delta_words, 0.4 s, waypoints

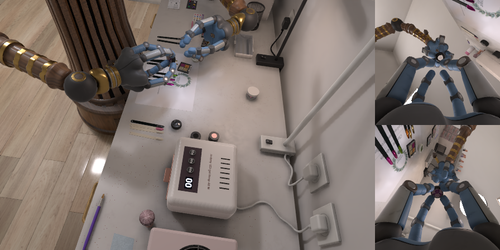R -29 537 598, 79 15 60, 34 -91 -22, 29, tips 0 -25 179, 24 -1 179, 0 24 179, -25 -1 179. L 39 532 659, -80 1 -61, 10 99 -13, 26, tips 0 23 179, 23 0 179, 0 -23 179, -22 0 179. Camera 1442, 6 84 54, 100 -7 0

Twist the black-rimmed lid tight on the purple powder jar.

R right 26 up 4 away 29 tipaway 5 tipright 6 close 15t500505498i492500496m500491496r508500497 L right 0 open 1t500500500i500500500m500501500r500500500
